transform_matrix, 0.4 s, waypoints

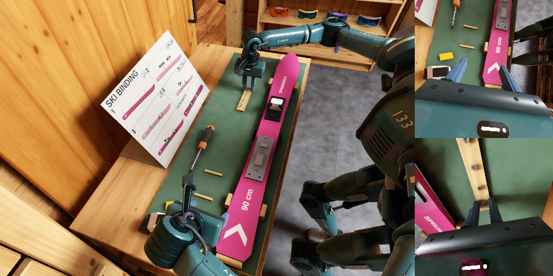R 527 -294 35, -1 0 -100, 100 0 -1, 22. L 463 318 169, -2 -61 -79, -100 4 0, 72. Base. Camera 338 536 745, 28 -57 -77, -93 -36 -7
right matrix: -0.003 1.000 -0.008 0.527 1.000 0.003 0.000 -0.294 0.000 -0.008 -1.000 0.035; gripper: 0.022
left matrix: -0.030 -0.999 -0.025 0.463 -0.788 0.039 -0.615 0.318 0.615 0.001 -0.788 0.169; gripper: 0.072
base: 0.000 0.000 0.000

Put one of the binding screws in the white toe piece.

right matrix: -0.004 1.000 -0.004 0.527 1.000 0.004 -0.003 -0.294 -0.003 -0.004 -1.000 0.035; gripper: 0.010
left matrix: -0.030 -0.999 -0.025 0.463 -0.788 0.039 -0.615 0.318 0.615 0.001 -0.788 0.170
